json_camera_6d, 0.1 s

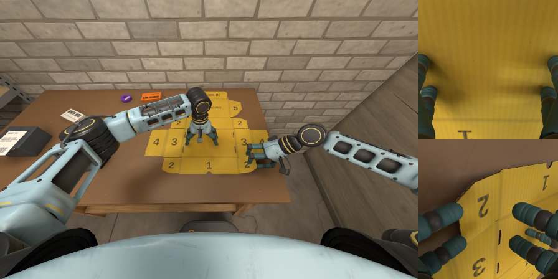R 162 85 546, -61 45 65, -79 -35 -50, 41, tips 19 -29 113, 19 28 113, -19 28 113, -19 -30 114. L -33 2 628, 0 57 82, -100 0 0, 112, tips 18 66 131, 19 -65 131, -19 -65 131, -19 67 131. Base. Head 0 55. Camera 1401, 0 -57 -82
{"right": {"position": [0.162, 0.085, 0.546], "rotation": [0.004, 0.820, -0.573, -0.790, -0.348, -0.505], "gripper": 0.041, "thumb": [0.019, -0.029, 0.113], "index": [0.019, 0.028, 0.113], "middle": [-0.019, 0.028, 0.113], "ring": [-0.019, -0.030, 0.114]}, "left": {"position": [-0.033, 0.002, 0.628], "rotation": [-0.001, 0.823, -0.568, -1.000, 0.001, 0.003], "gripper": 0.112, "thumb": [0.018, 0.066, 0.131], "index": [0.019, -0.065, 0.131], "middle": [-0.019, -0.065, 0.131], "ring": [-0.019, 0.067, 0.131]}, "base": [0.000, 0.000, 0.000], "head": [-0.002, 0.963]}

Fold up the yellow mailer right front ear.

{"right": {"position": [0.150, 0.075, 0.533], "rotation": [0.010, 0.820, -0.572, -0.785, -0.348, -0.512], "gripper": 0.040, "thumb": [0.019, -0.029, 0.112], "index": [0.019, 0.029, 0.113], "middle": [-0.019, 0.029, 0.113], "ring": [-0.019, -0.028, 0.113]}, "left": {"position": [-0.033, 0.006, 0.633], "rotation": [0.003, 0.822, -0.570, -1.000, 0.003, -0.001], "gripper": 0.101, "thumb": [0.019, 0.063, 0.132], "index": [0.019, -0.064, 0.131], "middle": [-0.019, -0.064, 0.132], "ring": [-0.019, 0.062, 0.133]}, "base": [0.000, 0.000, 0.000], "head": [-0.005, 0.962]}
